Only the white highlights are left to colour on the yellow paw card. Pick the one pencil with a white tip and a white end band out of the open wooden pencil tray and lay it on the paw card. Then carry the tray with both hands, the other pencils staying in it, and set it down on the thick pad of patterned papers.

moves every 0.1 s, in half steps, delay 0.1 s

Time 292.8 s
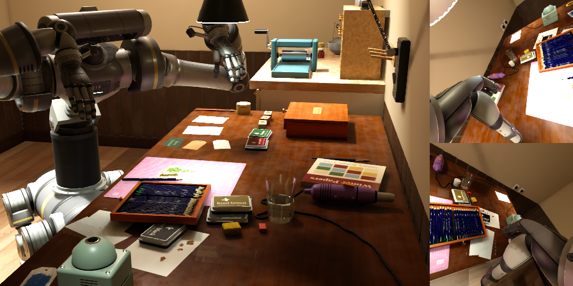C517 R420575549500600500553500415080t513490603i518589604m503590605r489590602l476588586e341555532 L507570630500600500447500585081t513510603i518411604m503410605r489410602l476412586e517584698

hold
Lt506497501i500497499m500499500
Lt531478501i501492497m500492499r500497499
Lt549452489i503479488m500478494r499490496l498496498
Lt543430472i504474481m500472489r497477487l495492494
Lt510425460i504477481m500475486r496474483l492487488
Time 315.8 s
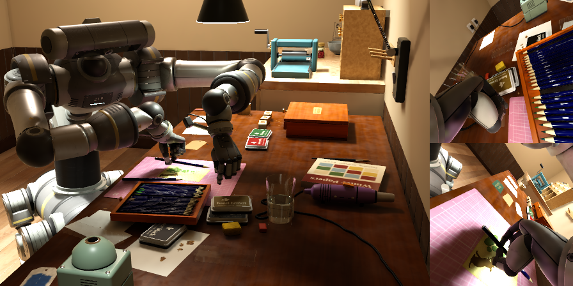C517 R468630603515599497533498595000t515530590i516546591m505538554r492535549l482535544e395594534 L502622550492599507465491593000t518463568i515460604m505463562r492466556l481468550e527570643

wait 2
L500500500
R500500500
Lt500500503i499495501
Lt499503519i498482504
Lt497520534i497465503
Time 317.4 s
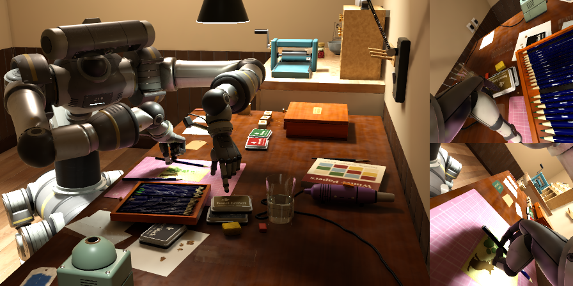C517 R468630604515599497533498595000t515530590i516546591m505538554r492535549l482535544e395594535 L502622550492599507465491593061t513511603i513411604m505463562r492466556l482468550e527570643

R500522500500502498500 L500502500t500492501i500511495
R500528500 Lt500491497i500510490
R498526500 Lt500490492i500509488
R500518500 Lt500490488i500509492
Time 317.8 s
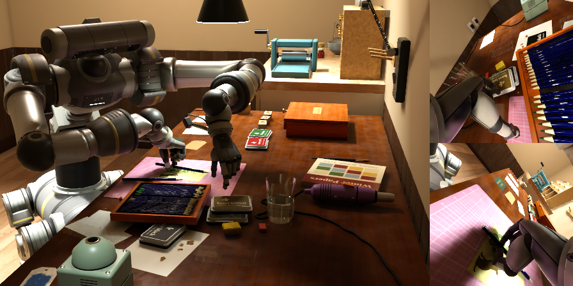C517 R468635604516599497534498594000t515530590i516546591m505538554r492535549l482535544e394597535 L502622550492599507464491593044t513501603i513426598m505463562r492466556l482468550e527570643

R500510500 Lt500489489i501510496
R500506500 Lt500489493i501510499
R500504500 Lt500489497i501511500
Lt501490499i500505500
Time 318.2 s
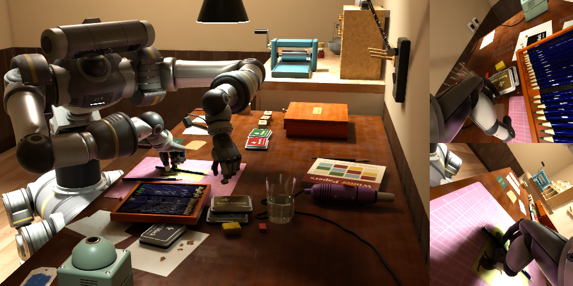C517 R468637604516599497534498594000t515529590i516546591m505538554r492535549l482535544e394598535 L502622551492599507464491593024t513487591i514439592m505463562r492466556l482468550e527570643

Lt501492500i500502500
Lt500499499i501504498m500500499r500500499l500500499
Lt499505500i500502500m500501500r500500499l500499500
Lt500503500m500500501r500499500
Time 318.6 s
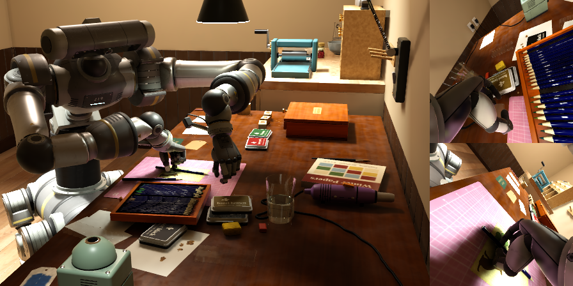C517 R468637604516599497534497594000t515529590i516546591m505538554r492535549l482535544e394598535 L502622550492599507464491593014t514480590i515444591m505463562r492466555l482468550e527570643

Lt501498500m500500501r500500501
Rt500502499i500498499 Ll501500500
Rt500501500i500499500 Lt500495500
Rt500499500i500501500 Lt500496499i501505498m500500499r500500499
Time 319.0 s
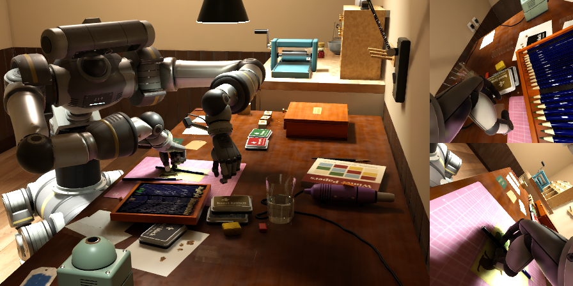C517 R468637604516599497534497594000t515529590i516546591m505538554r492535549l482535544e394598535 L502622550492599507464491593013t514480590i514444592m505464563r492466556l482467550e527570643

Lt501491497i502510496m500500497r500500497l500500498
Rt500499500i500502500 Lt500499500i500499500m500499500r500500499l500501500
Rt500498500 Li499496502m500500501r500500501
Rt500494502i499505501 Ll500500501
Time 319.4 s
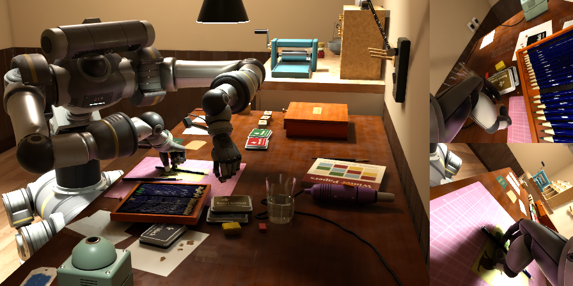C517 R468637604516599497534498594001t515528590i516547590m505538554r492535549l482535544e394598535 L502622550492599507464491593006t515474589i515448590m505463561r492466554l482467549e527570643

Rt500492502i499510501m500499504r500500502l500500502 Lr500500501
Rt500491502i498511501m500499506l500498504
Rt500493501i498509501m500499506r500499505l500499503
R500502498t500495501i499506501m500500505
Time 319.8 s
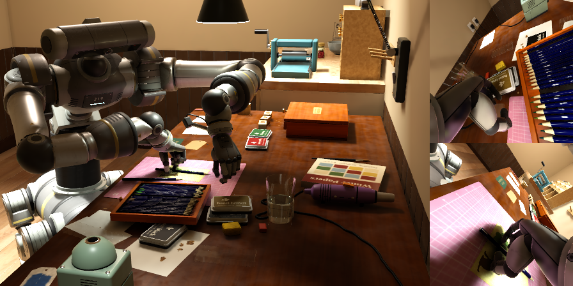C517 R468637604516599497534498594012t514522590i515556591m505536558r492535550l482534546e394598535 L502622551492599507464491593010t514477590i514445592m505464562r492466556l482467550e527570643

R500498498t500501501i500500501r500499504l501499503
R500486498500500502500t500505499i501495499m500500501 L500500500502500500500
R500470500t501512496i502488495m500500498r500500499l501500500e505476495
R499458492502504502500t502517492i503483491m500500497l500500498 L500500500500496500500
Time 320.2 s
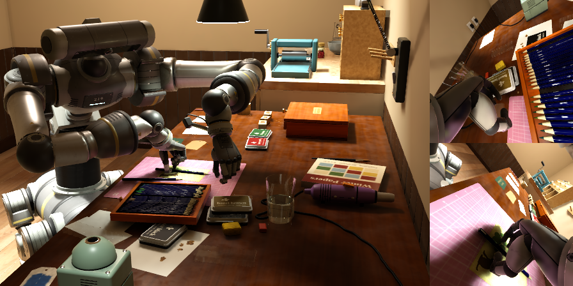C517 R467635604515599497534498594010t514523590i515556591m505536562r492534555l482533549e394597535 L502622550492599508464490593010t514477590i514445592m505464562r492466556l482467550e527570643

R492456477502510502500t500497501i500502502m500500501r500500501l500500501 L498500502498492500500
R485466458506520501500t499493503i498508505m500500502 L495502505498484500500
R480478436510530500500l500500502 L495502509498476500500
R475488421512536500500i499504501m500500501 L491502509498472500500
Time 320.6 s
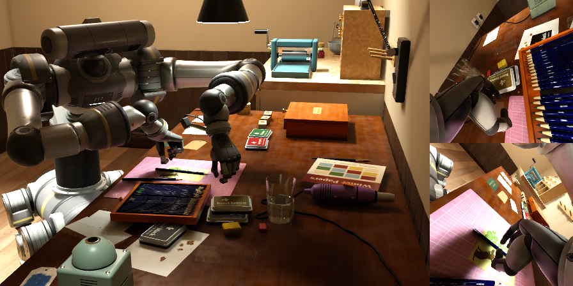C517 R465626597514599499544495590006t515526590i515553591m505536561r492534555l482533550e390592532 L502622551491599506456491589010t514477590i514445592m505464562r492466556l482467550e527570643

R473494411512540500500e408498481 L491502509498468498500
R471498407512540502500 L492500511498466498500e498494490
R471500407512542502500 L492500511496466499500e496494488
R471500407512542502500 L492502511496466499500e496498487
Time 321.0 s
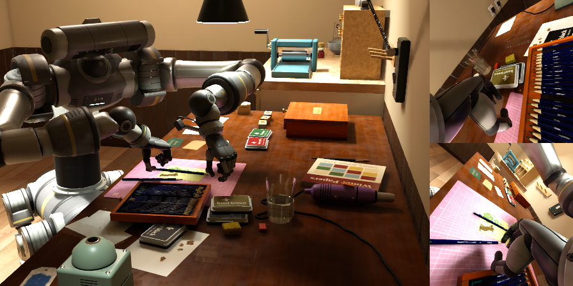C517 R459625577514599504569488571009t514524590i514556591m505536562r492534556l482533550e370592528 L500622554491600501435493576010t514477590i514445592m505464562r492466556l482467550e527570641

R471498407512542500500 L492502511498466500500
R471500407512542500500 L492504511498466500500
R471500407512542502500 L492504511498466498500
R469500408512542502500 L492500511498466498500
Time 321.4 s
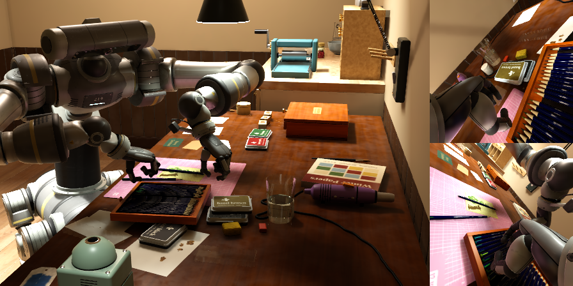C517 R453625557515598509588482544009t514524590i514556591m505536562r492534556l482533550e352592528 L498623556492600497418495556010t514477590i514445592m505464562r492466556l482467550e526570638

R469500408512542502500 L491500509496466499500
R471500407512542500500e453488510 L489504510496466499500e492500477
R471498407512542500500e459486509 L490504512498466500500e492498475
R472500413512538500500e467490509 L492504511498468500500
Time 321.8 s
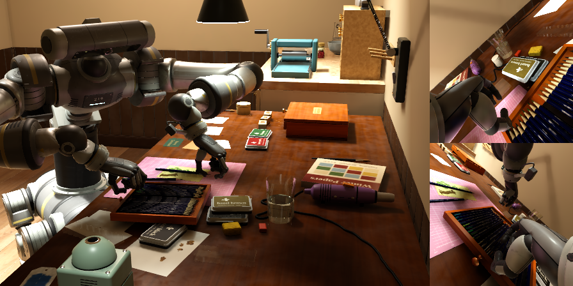C517 R447625536518597513597480512009t514524590i514556591m505536562r492534556l482533550e340591530 L496624558494599492406497533010t514477590i514445592m505464562r492466556l482467550e524571634

R476502425510534500500 L493508509498472498500
R480504440508528501500 L495516507500478498500
R488508461506518501500 L497522505500486500500
R495508479502510502500 L498522502500492500500
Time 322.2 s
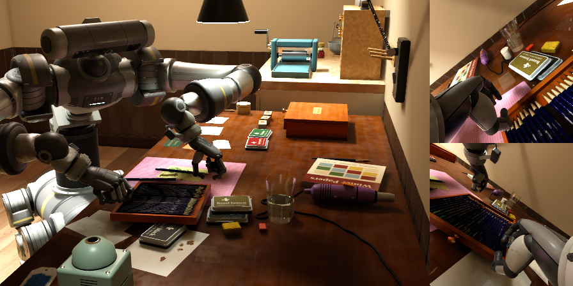C517 R442625521521596516597481487009t514524590i514556591m505536562r492534556l482533550e334589532 L495626560497599490401498514010t514477590i514445592m505464562r492466556l482467550e523572629

R497506492 L500518502
L500510500
L500504500
L500502500
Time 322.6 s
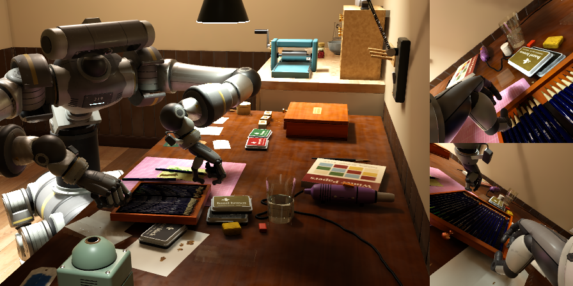C517 R441626520521596516597482484009t514524590i514556591m505536562r492534556l482533550e333590532 L495629560497599489401498512010t514477590i514445592m505464562r492466556l482467550e522575628

hold
hold
R500504500 L500504500
R500508500 L500508500498500500500
R500514502 L500514500
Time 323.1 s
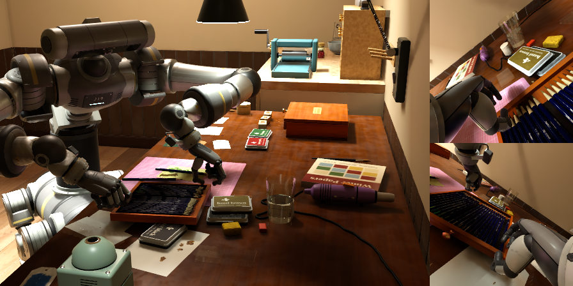C517 R441627520521596516597482484009t514524590i514556591m505536562r492534556l482533550e333590533 L495630560497599489401498512010t514477590i514445592m505464562r492466556l482467550e522575628

R502516502 L500518500
R502516500500500498500 L498518500
R500514500 L500516500500502500500
R498512500 L500512500
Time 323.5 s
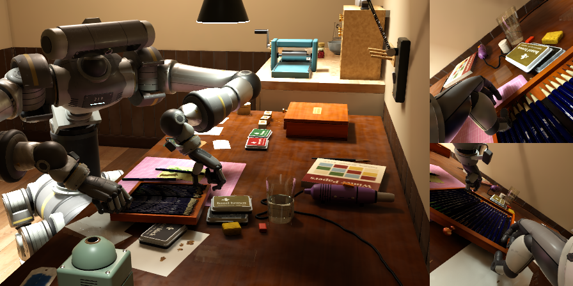C517 R441630520522596516597481484009t514524590i514556591m505536562r492534556l482533550e334591533 L494633560497599489401498512010t514477590i514445592m505464562r492466556l482467550e522577628

R500508500 L500506500
L500504500
hold
hold
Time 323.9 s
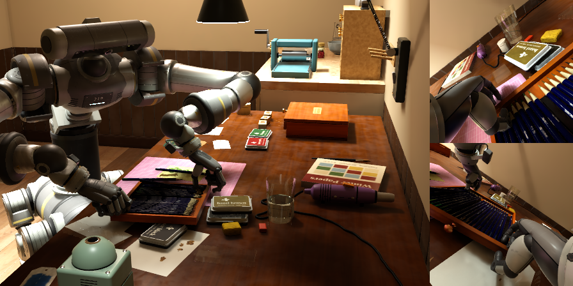C517 R441632520522596516597481484009t514524590i514556591m505536562r492534556l482533550e333592533 L494634560496599489401498513010t514476590i514445592m505464562r492466556l482467550e522578629

Rt500502500i500498500 Lt500498501i500503500
Rt500505500i500495500 Lt500495501i500505500
Li501506499
Ri500495500 Lt500496500i501506500
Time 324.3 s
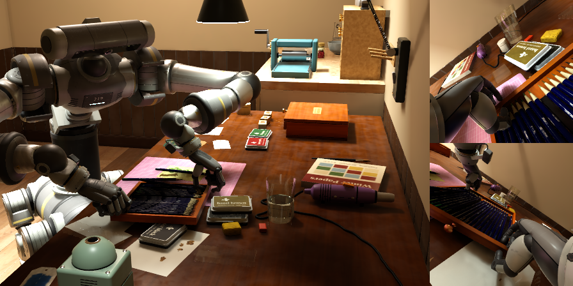C517 R441632520522596516597481484005t514526590i515553592m505536562r492534556l482533550e333592533 L494634560496599489401498513006t514474591i515448592m505464562r492466556l482467550e522578629

R500502500t500497500i500495500 Li501505500
Lt500504499i500505500
Ri500495500 Li500505499
Ri500495500 Lt501497498i501503498
